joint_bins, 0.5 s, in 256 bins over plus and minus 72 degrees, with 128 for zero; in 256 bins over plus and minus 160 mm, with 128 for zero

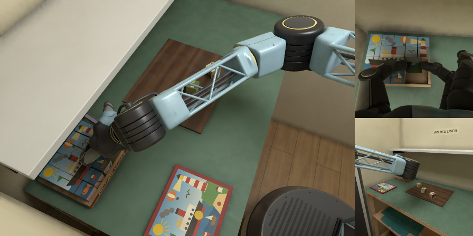R joints 23 109 90 97 -145 76 157, 862 311 92, 64 9 -76, 17 -98 2, 32, tips 0 -28 158, 30 110 168, 0 27 160, -30 111 168. Torso joints 616. Camera 482 459 738, 29 -45 -84, -83 -56 1

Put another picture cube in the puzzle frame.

126 128 122 124 126 123 132 47 128 128 128 128 128 128 128 128 128 128 128 128 129
